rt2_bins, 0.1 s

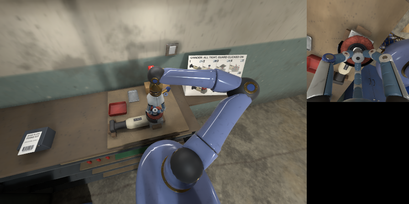R 375 29 146, 1 1 -100, -100 7 0, 27, tips 0 -21 146, 19 12 146, -19 11 146. Base. Head -14 52. Camera 13 132 695, 60 -15 -78, -25 -97 0

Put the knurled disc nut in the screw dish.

0 128 128 128 128 128 128 233 128 128 128 128 128 128 128 128 128 128 128 128 128 128
